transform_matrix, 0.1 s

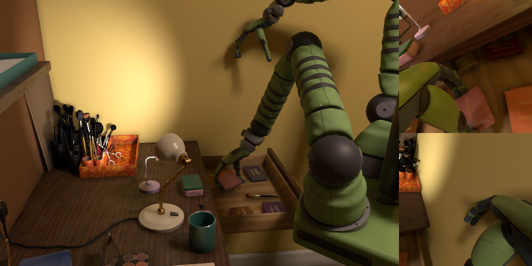R 562 -220 494, 0 0 -100, 100 0 0, 118, tips 15 -28 141, 23 110 144, 6 110 144. L 520 -32 34, 0 0 -100, -50 -87 0, 84, tips 15 11 143, 23 -87 144, 6 -88 144. Camera -180 1053 765, 57 -73 -38, -78 -62 1
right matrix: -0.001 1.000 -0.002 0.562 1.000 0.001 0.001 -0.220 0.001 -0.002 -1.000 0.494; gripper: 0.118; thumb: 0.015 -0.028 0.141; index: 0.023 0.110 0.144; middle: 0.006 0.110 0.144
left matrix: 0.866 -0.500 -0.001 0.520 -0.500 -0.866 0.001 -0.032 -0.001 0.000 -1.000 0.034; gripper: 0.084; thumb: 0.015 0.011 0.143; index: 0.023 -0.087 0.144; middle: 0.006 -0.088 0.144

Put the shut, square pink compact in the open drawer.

right matrix: 0.000 1.000 -0.001 0.562 1.000 0.000 0.000 -0.220 0.000 -0.001 -1.000 0.494
left matrix: 0.866 -0.499 -0.001 0.520 -0.499 -0.866 0.001 -0.032 -0.001 0.000 -1.000 0.019; gripper: 0.069; thumb: 0.015 0.009 0.144; index: 0.023 -0.085 0.144; middle: 0.006 -0.087 0.144
